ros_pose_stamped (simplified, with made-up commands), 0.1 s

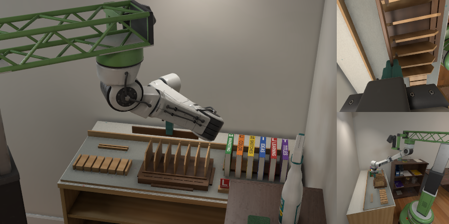R 665 343 164, 0 0 -100, -61 -79 0, 5. Base. Camera -151 -1291 1260, 39 79 -48, 89 -45 0
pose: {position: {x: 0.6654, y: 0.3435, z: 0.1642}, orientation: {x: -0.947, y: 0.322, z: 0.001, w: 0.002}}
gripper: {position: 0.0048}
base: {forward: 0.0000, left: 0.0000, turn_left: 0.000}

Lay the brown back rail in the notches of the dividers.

pose: {position: {x: 0.6997, y: 0.3067, z: 0.1614}, orientation: {x: -0.947, y: 0.322, z: 0.000, w: 0.001}}
gripper: {position: 0.0000}
